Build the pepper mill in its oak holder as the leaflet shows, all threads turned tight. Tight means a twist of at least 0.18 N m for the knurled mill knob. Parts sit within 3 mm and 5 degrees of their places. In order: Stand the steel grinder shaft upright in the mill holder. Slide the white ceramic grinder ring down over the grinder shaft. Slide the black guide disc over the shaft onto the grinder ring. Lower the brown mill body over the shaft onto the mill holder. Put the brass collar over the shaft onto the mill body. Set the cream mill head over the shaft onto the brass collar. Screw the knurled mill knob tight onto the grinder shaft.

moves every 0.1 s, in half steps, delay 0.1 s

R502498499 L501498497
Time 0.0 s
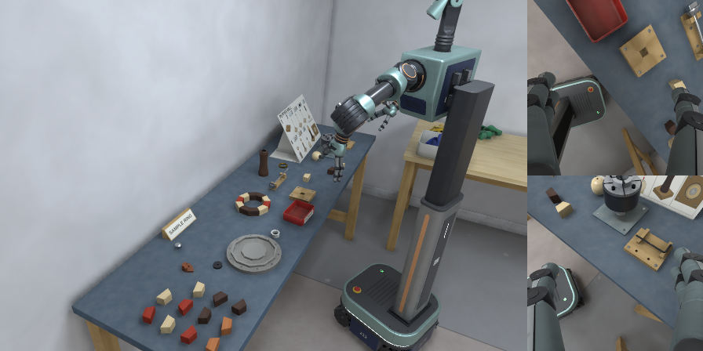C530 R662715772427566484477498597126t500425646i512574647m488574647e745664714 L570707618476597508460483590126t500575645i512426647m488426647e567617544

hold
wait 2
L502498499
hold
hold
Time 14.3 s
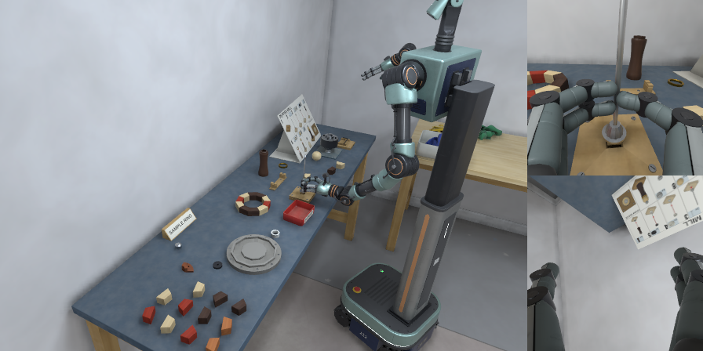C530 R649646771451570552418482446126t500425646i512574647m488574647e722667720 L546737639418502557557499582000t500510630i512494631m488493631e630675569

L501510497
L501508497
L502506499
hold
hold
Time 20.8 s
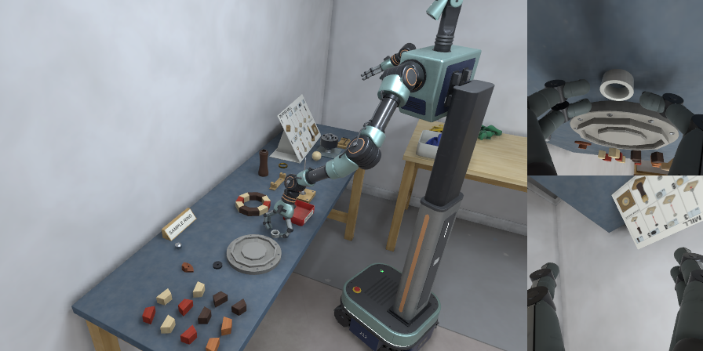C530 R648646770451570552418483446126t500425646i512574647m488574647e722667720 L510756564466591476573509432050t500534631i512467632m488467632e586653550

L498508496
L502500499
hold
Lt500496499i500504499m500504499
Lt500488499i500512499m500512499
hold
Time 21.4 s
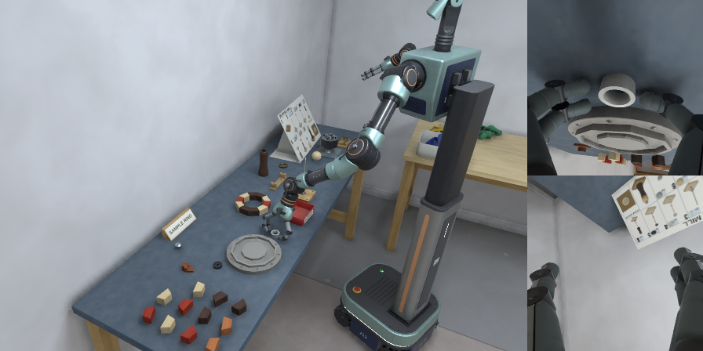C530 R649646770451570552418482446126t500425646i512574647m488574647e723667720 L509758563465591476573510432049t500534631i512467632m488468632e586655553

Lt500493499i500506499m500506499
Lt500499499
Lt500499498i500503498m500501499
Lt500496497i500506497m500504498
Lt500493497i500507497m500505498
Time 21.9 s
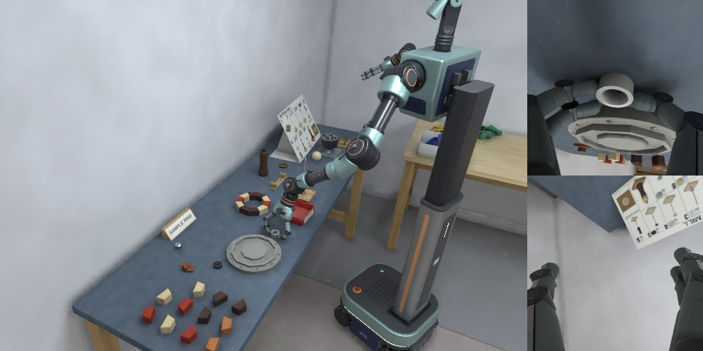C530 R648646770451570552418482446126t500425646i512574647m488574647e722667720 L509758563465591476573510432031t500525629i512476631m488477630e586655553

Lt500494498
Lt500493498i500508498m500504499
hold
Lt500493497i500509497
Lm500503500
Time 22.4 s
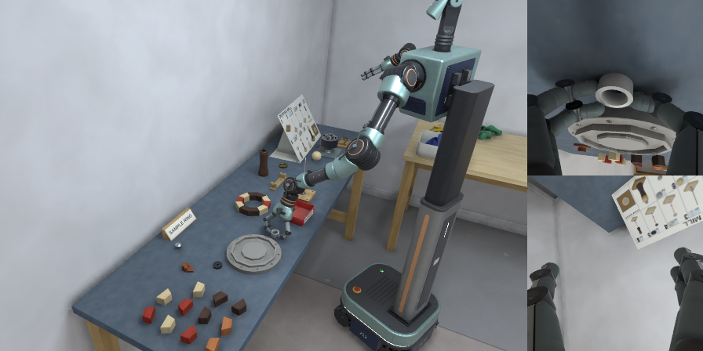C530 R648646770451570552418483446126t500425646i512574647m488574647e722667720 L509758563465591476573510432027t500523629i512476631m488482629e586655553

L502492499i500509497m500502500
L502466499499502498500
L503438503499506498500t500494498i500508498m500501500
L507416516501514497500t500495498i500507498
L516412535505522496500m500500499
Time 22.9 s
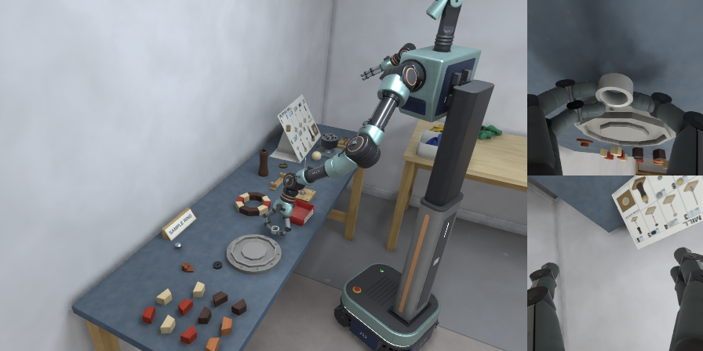C530 R648646771451570552418483446126t500425646i512574647m488574647e722667720 L509751564465591476572509431027t500523629i512476631m488483629e584649548

L523424560504528494500t500496498i500506498m500499500
L526440582503530492500
L523452595504530494500t500497499
L519458599503530497500
L518460597503528497500
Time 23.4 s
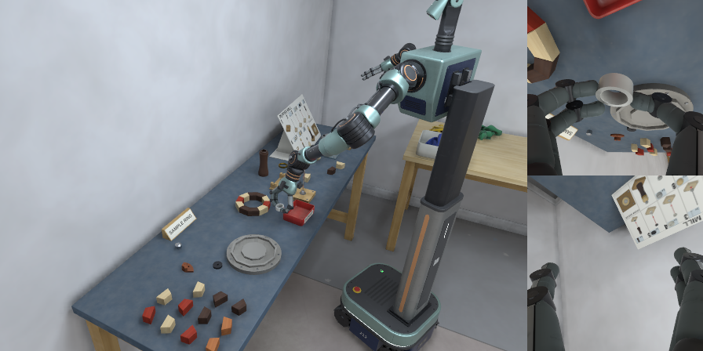C530 R648646770451570552418483446126t500425646i512574647m488574647e722667720 L514734581465593487553508415027t500523630i512476631m488482629e573627542

L518458593504528498500
L520452592502528499500
L522448587502526499500t500496498
L526442582503528501500
L534436579501528502500
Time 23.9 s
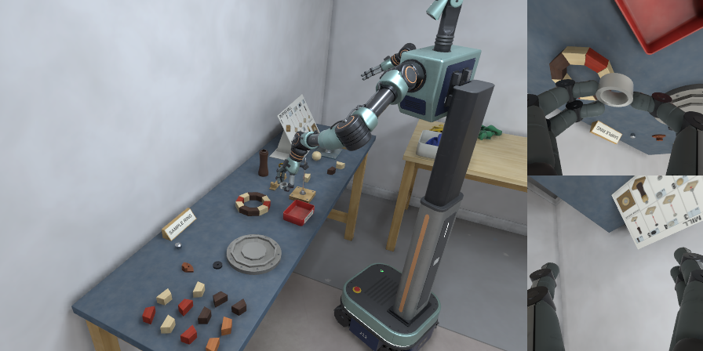C530 R648646770451570552418483446126t500425646i512574647m488574647e723667720 L519722607465594498529509405027t500523630i512476631m488482629e572632545

L539434572501526502500
L548434568502526504500i500507498m500501500
L556436560502526504500
L563438561502528504500
L568452559500530504500
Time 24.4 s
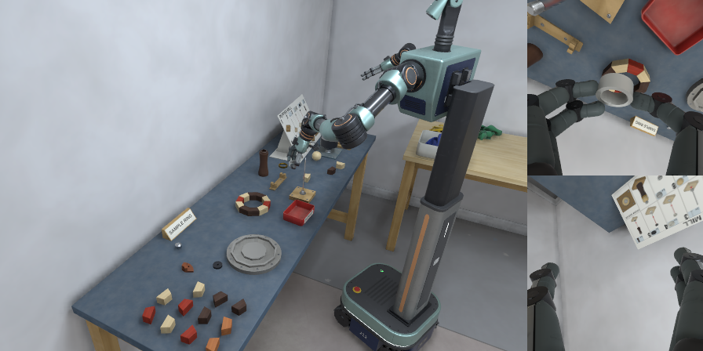C530 R648646771451570552418483446126t500425646i512574647m488574647e723667720 L530705627464593508504510401027t500523630i512476631m488482629e569631547

L569470555501532506500
L551514540501526506500
L529558524500518504500i500506498
L514588511
L503602503m500499500
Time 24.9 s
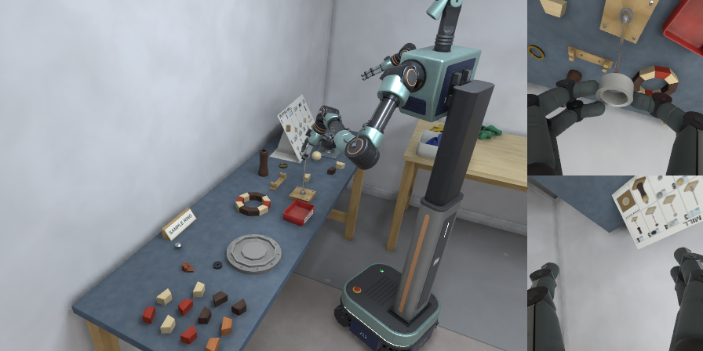C530 R649646771451570552418482446126t500425646i512574647m488574647e722667720 L544704640463591517479510403027t500523630i512476631m488482629e588657554

L502606499501500502500t500497499
L502604499
L501602497
L501596497
L502580499
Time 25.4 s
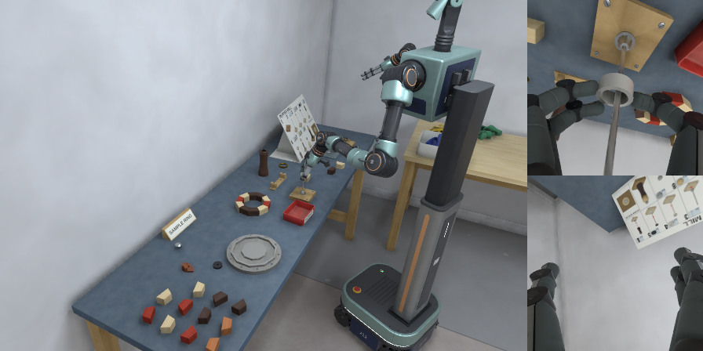C530 R649646771451570552418482446126t500425646i512574647m488574647e722667720 L544732641462591518478510403028t500524630i512476631m488482629e609671563

L502558499
L502530499
hold
hold
hold
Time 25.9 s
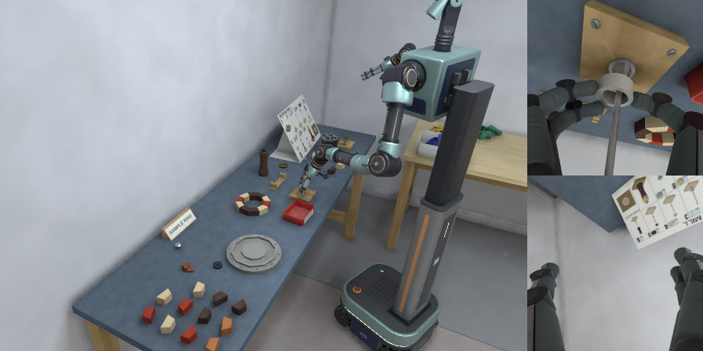C530 R649646771451570552418482446126t500425646i512574647m488574647e723667720 L545746641462591518478510403028t500524630i512476631m488482629e614674569

hold
hold
L499498498
L498498496
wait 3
L501508497501500502500
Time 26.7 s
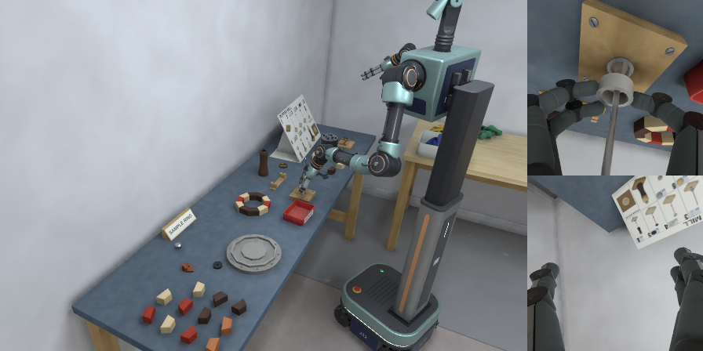C530 R649646771451570552418482446126t500425646i512574647m488574647e723667720 L544746640462591518478510403028t500524630i512476631m488482629e613674568

L501518497502500504500
L501520497502500504500
L502516499
L502514499
L502514499
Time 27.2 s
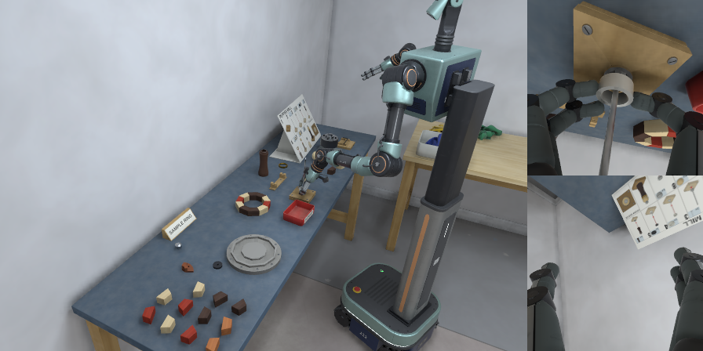C530 R649646771451570552418482446126t500425646i512574647m488574647e723667720 L544750640460590519478510403028t500524630i512476631m488482629e615675569

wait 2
L499498498t500496498m500501500
hold
Lt500497499i500505498
Lt500499500i500502500m500499500
L502496499t500501500i500499500
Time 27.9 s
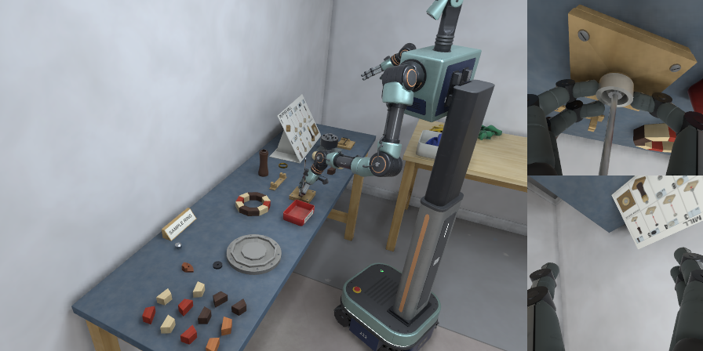C530 R649646771451570552418482446126t500425646i512574647m488574647e723667720 L544752640460590519478510403027t500524630i512476631m488482629e615675570

Lt500502500i500498500m500497500
Lt500504500i500497500m500496500
Lt500505500i500496500m500495500
Lt500509501i500491502m500489502
Lt500507501i500493501m500489503
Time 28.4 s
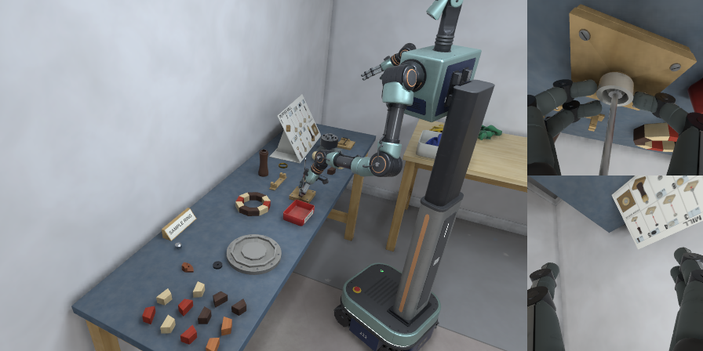C530 R649646771451570552418482446126t500425646i512574647m488574647e723667720 L544752640460590519478510403035t500527630i512473632m488478629e615675570

Li500496500
L503494497
L512474492
L525452487t500497498i500503498m500502498
L538436478t500495499i500503499m500503499
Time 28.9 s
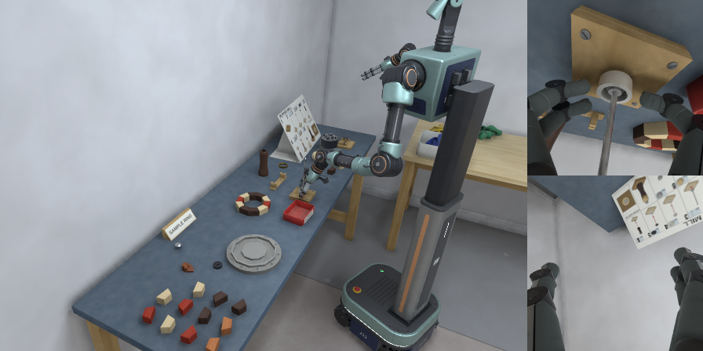C530 R649646771451570552418482446126t500425646i512574647m488574647e723667720 L545749640460590519478510403050t500534631i512467632m488468632e615675569

L547428468t500497499i500502499m500502499
L546446446497498497500t500496498i500503498m500503498
L531472429492494493500t500500499i500500499m500500499
L493490422489488490500t500501500m500499500
L452502427485484487500i500499501m500499501
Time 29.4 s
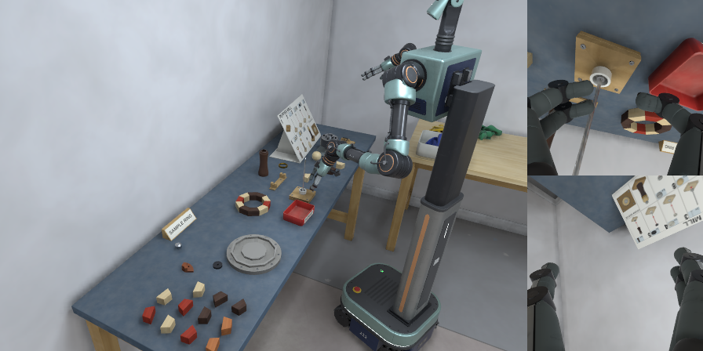C530 R649646771451570552418482446126t500425646i512574647m488574647e723667720 L555735628462591515480508402042t500530629i512471630m488471630e615665551

L423508442488482488500
L410506457491482489500
L408506467491480491500
L408506471494478492500
L410510477495474494500
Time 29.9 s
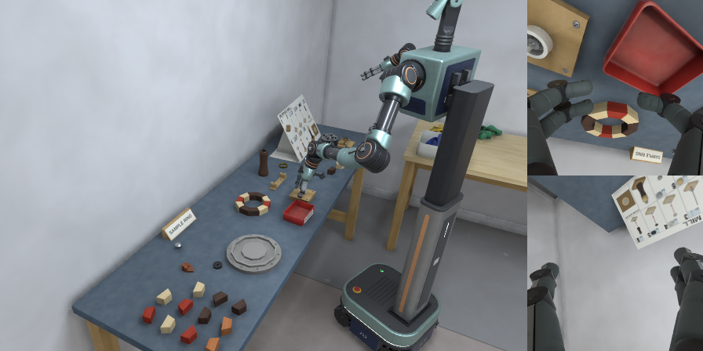C530 R648646771451570552418483446126t500425646i512574647m488574647e722667720 L536737613471596500497499400044t500531629i512470631m488470631e592655549

L415512482498472495500
L432516485498478496500
L453518488499488498500
L477512493
hold
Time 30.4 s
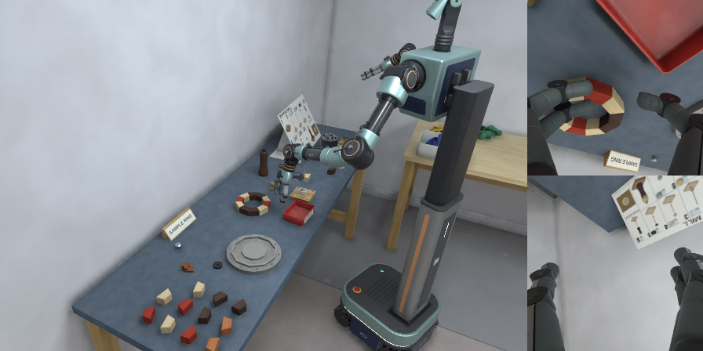C530 R648646771451570552418483446126t500425646i512574647m488574647e723667720 L515742609477597492517496402044t500531629i512470631m488470631e583659561

hold
hold
hold
hold
hold
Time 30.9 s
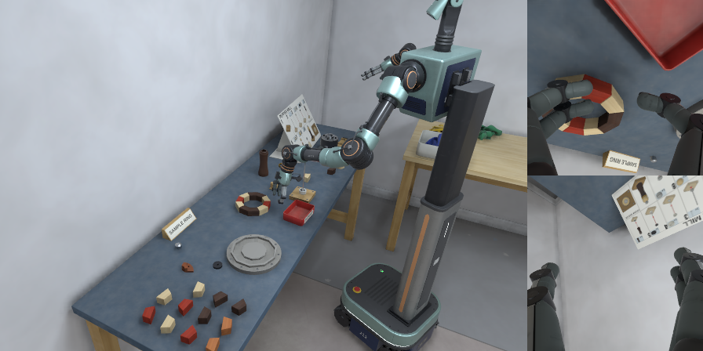C530 R649646770451570552418482446126t500425646i512574647m488574647e723667720 L514742608477597492517496402044t500531629i512470631m488470631e583659561

L503498501
hold
hold
hold
B502502502
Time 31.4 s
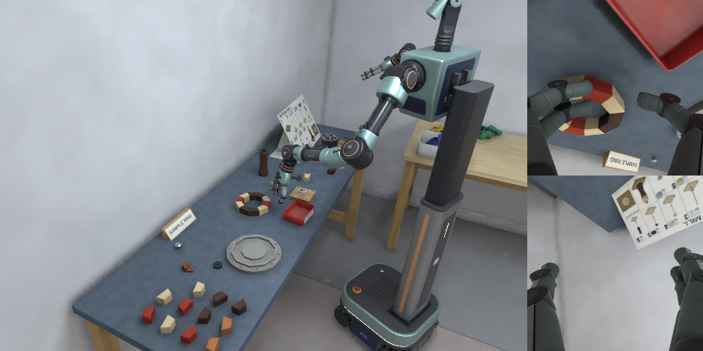C530 R648646770451570552418482446126t500425646i512574647m488574647e723667720 L514742609477597492517496402044t500531629i512470631m488470631e583660562

B506509509
B513520520
R492498497 B519531529
B525540538
B530548545
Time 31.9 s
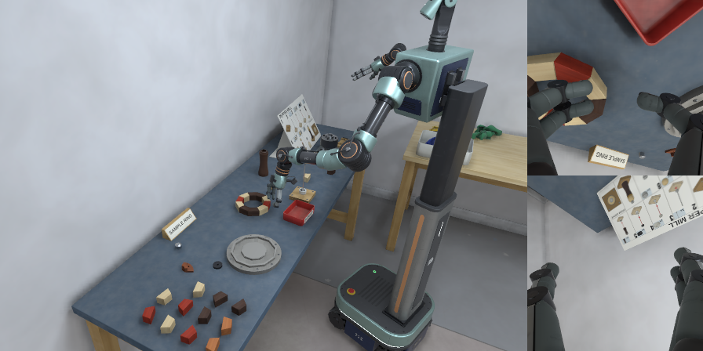C530 R629646767447569549422482441126t500425646i512574647m488574647e708667721 L506741597477597491524496403044t500531629i512470631m488470631e578660556

B532552550
B533554552
B533554552
B532552551
B529549548
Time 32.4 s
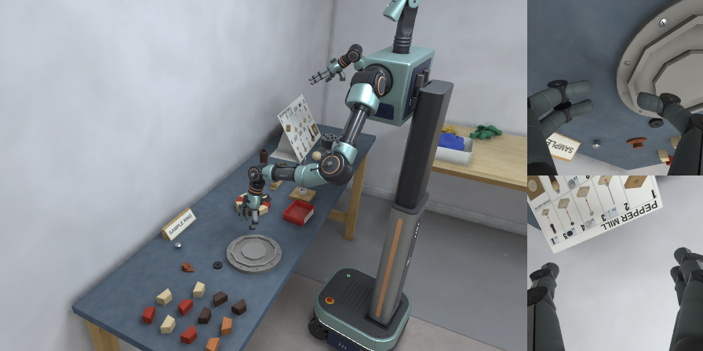C530 R567646748439570538434483427126t500425646i512574647m488574647e658667719 L479742557479597487542496409044t500531629i512470631m488470631e560660532

B525542541
B522536534
R508498503500500500500 B516526525
B510514515
hold
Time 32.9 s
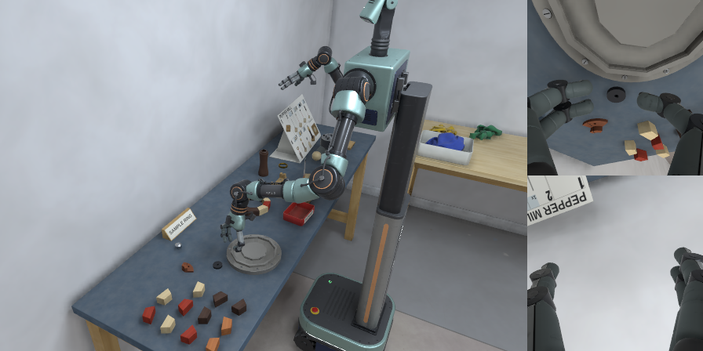C530 R529646727435570530444483419126t500425646i512574647m488574647e620667710 L467743527482597484553497415044t500531629i512470631m488470631e550659510

hold
hold
hold
hold
hold
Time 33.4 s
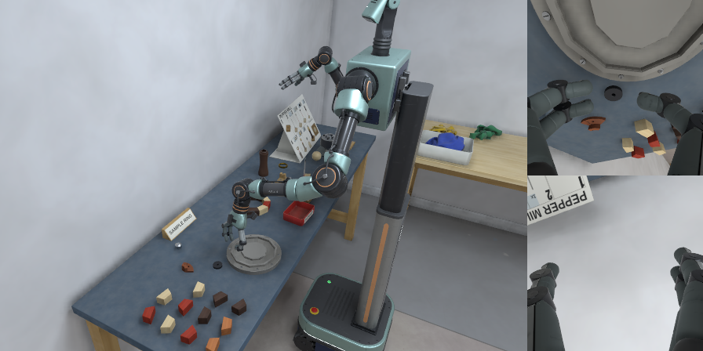C530 R531646729435570530445482419126t500425646i512574647m488574647e617667710 L469741528481597484553496416044t500531629i512470631m488470631e549660510

hold
hold
L505494502
hold
L499498498
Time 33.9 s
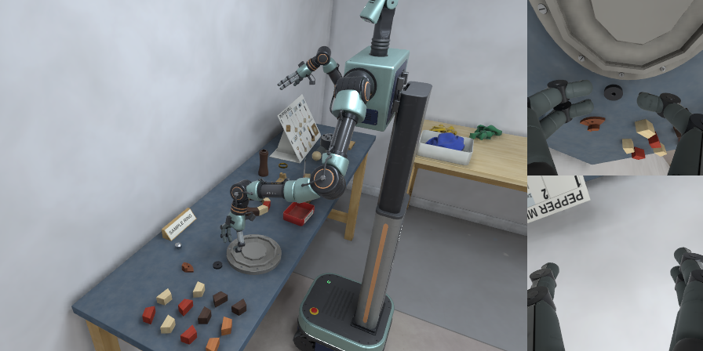C530 R529646728435570530444483419126t500425646i512574647m488574647e616667709 L468742527481597484553496416044t500531629i512470631m488470631e549660510

L481506487
L463512477
L453518469
L450518468
L459514472
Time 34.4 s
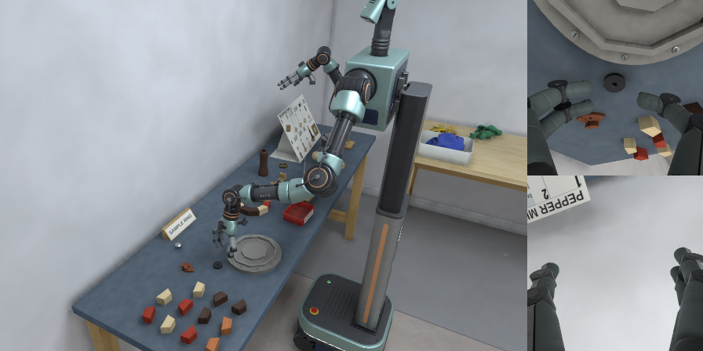C530 R529646728435570530444483419126t500425646i512574647m488574647e616667709 L459746522482597484553496416044t500531629i512470631m488470631e544661514

L472510482
L487504491
R504498500
hold
hold
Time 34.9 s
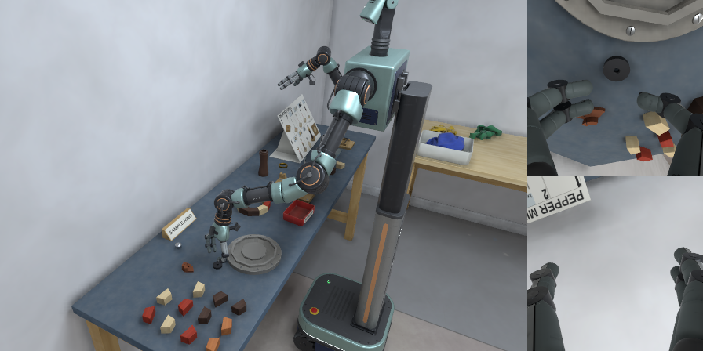C530 R529646728435570530445483419126t500425646i512574647m488574647e617667710 L453748518481597484553496416044t500531629i512470631m488470631e538662519

hold
L502518499500498500500
L501540497
L502544499
L503536501498500501500
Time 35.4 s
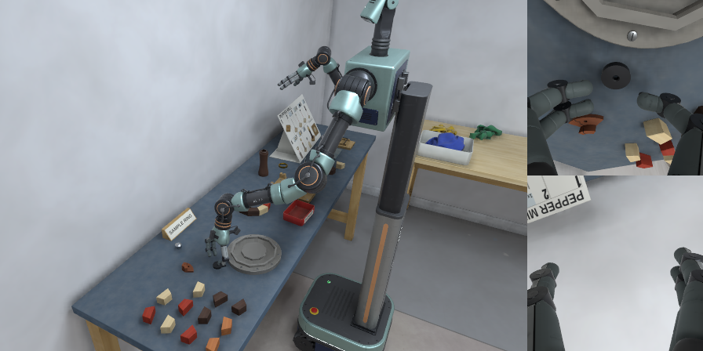C530 R529646728435570530444483419126t500425646i512574647m488574647e616667709 L453754518482597484554496416044t500531629i512470631m488470631e537663522

L503526501
L503518501
L503508501500500500500
hold
L505502498
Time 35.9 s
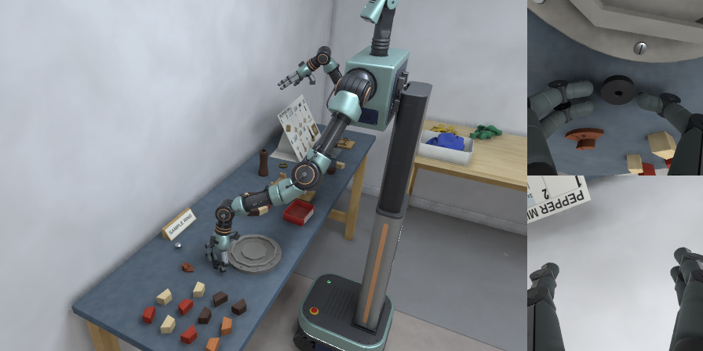C530 R530646728435570530445483419126t500425646i512574647m488574647e617667709 L453759518481597484554496416044t500531629i512471630m488470631e534664527

Lt500495500i500503501m500504500
Lt500494500i500509501m500510500
Lm500505500
Lt500497500i500504501m500505500
Lt500498500i500503501m500504500
Lt500502500i500500501m500501500
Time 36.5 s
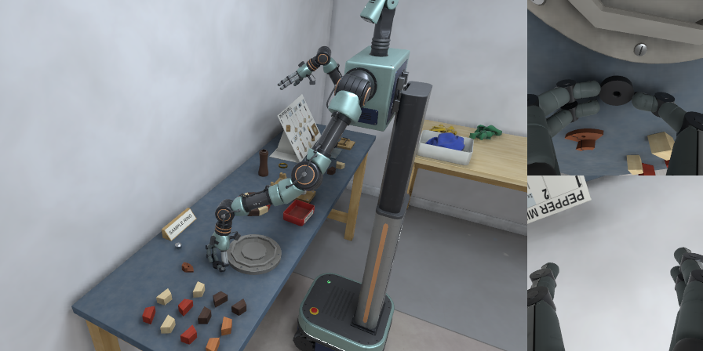C530 R529646728435570530444483419126t500425646i512574647m488574647e617667709 L453759518482597484554496416032t500526629i512478630m488476631e534664527

Lt500500499i500502500m500502499
hold
Lt500497499i500504500m500503499
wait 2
Lt500497499m500502500
Li500504500
L504496498
L503470497
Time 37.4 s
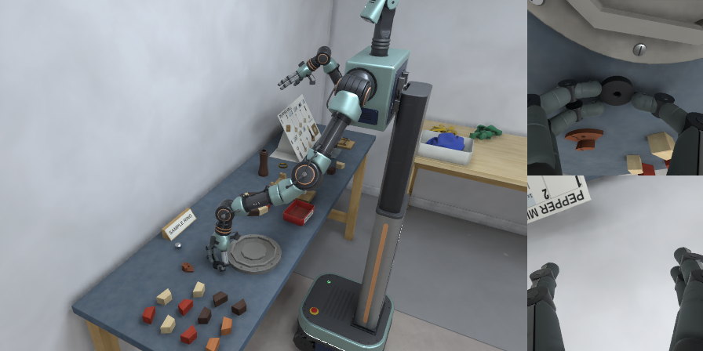C530 R529646728435570530445483419126t500425646i512574647m488574647e617667709 L453759518482597484554496416028t500525629i512479630m488482630e534664527

L503438497499500503500t500496499i500505499m500501500
L503408503501504506500t500497500i500504499
L509394511500508511500
L515398528502514514500
L523406547502522514500
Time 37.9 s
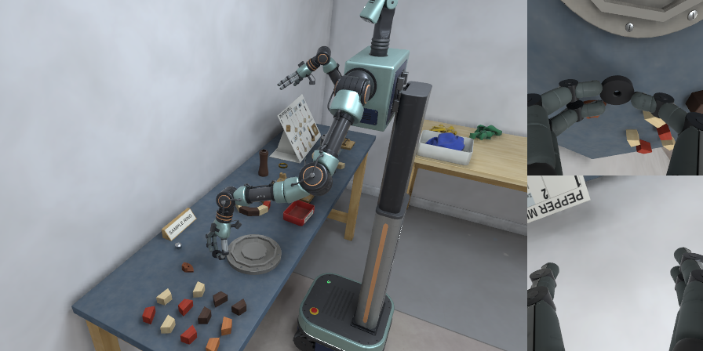C530 R529646728435570530445483419126t500425646i512574647m488574647e617667710 L454742519477596484552498415028t500525630i512479631m488482630e541659513

L529414564501528508500t500496498i500504498
L535422572501528502500t500495498i500506498m500502500
L537424571499528498500
L537422567498526496500
L537416562499526492500
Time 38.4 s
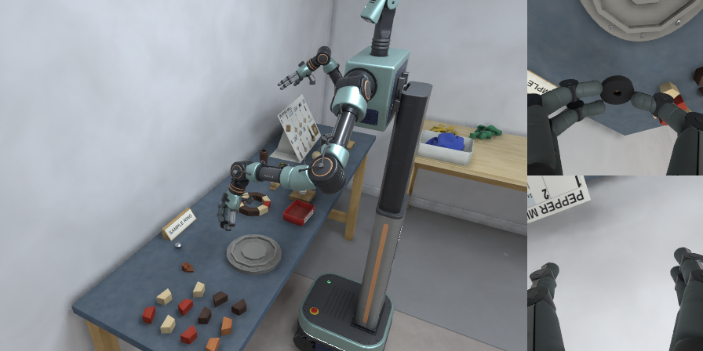C530 R529646728435570530444483419126t500425646i512574647m488574647e616667709 L461719535468594491531501405027t500525630i512479631m488483630e545644498

L537414558498526490500t500496498i500505498m500501500
L538412555497526488500
L536418550497522488500i500504498m500499500
L532430541497514493500t500497499
L522450529498506496500i500504499
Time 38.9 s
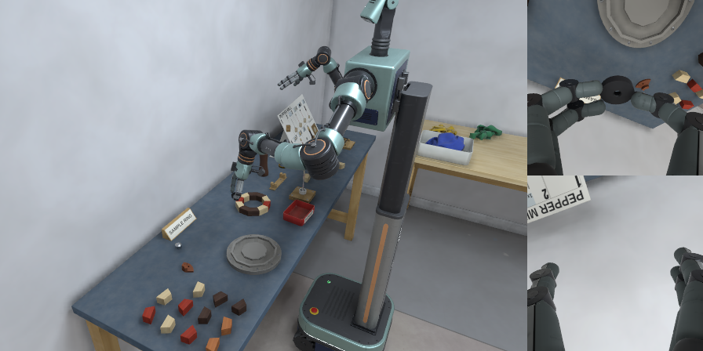C530 R529646728435570530444483419126t500425646i512574647m488574647e616667709 L471697551474597495508497400027t500525630i512479631m488483631e536628493

L514470516m500501500
hold
hold
hold
hold
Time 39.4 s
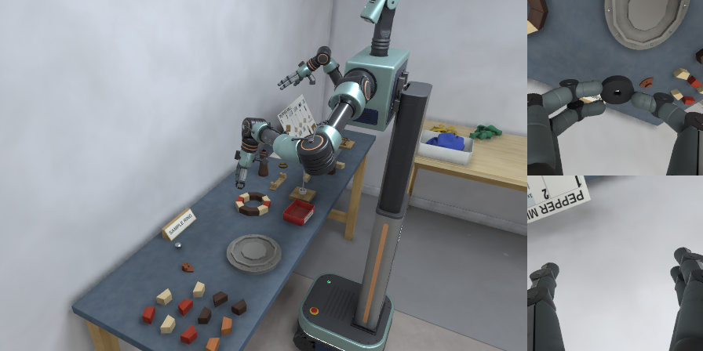C530 R529646728435570530445483419126t500425646i512574647m488574647e616667709 L474690555476597495505496400027t500525630i512479631m488483631e535626493

Li500503499m500499500
Lt500498499 B499496500
B498488500
B496478500
B495469500
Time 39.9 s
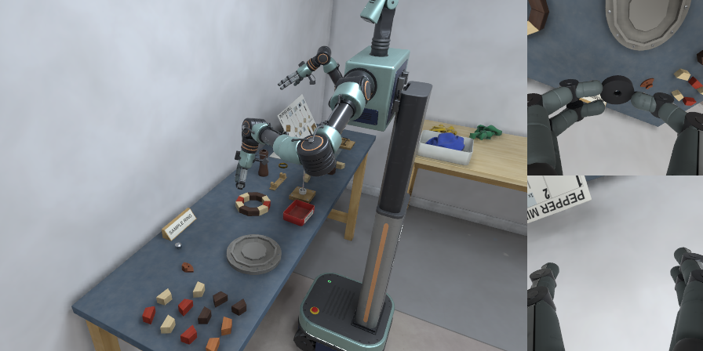C530 R530645729435570530444483419126t500425646i512574647m488574647e618667711 L475691556476597495505496400028t500525630i512479631m488482631e536626495

Lt500497499m500501500 B493460500
B492454500
B491447500
B490443499
B490439499
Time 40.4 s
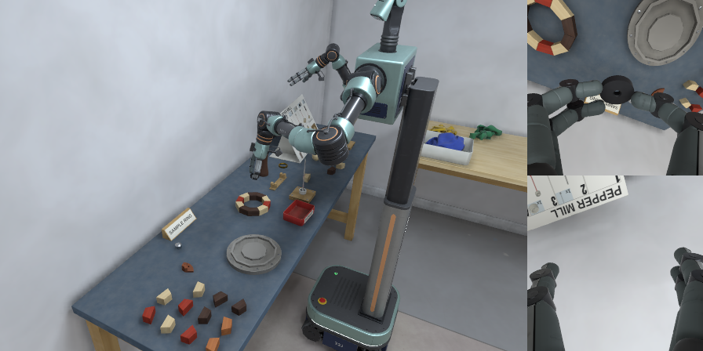C530 R545646748435570530444483419126t500425646i512574647m488574647e632667730 L489690575476597495505496400027t500525630i512479631m488482631e550627513

Lt500498499 B489435500
B489433500
B488432500
B488431499
Lm500499500 B488433500
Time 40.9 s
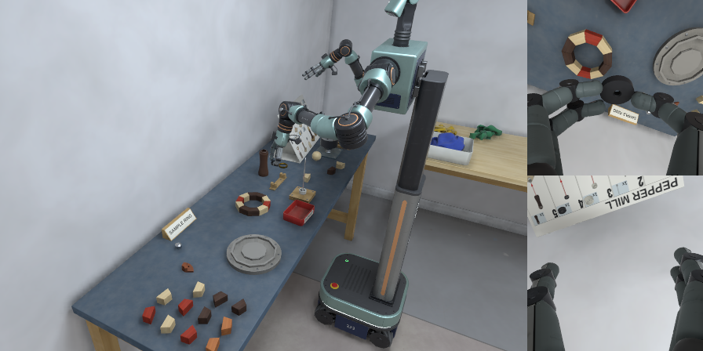C530 R566646776435570530444483419126t500425646i512574647m488574647e654667758 L511691603476597495505496400027t500525630i512479631m488483631e571627541

B489437500
B490440500
B491447499
Lm500501500 B491452499
B493459500
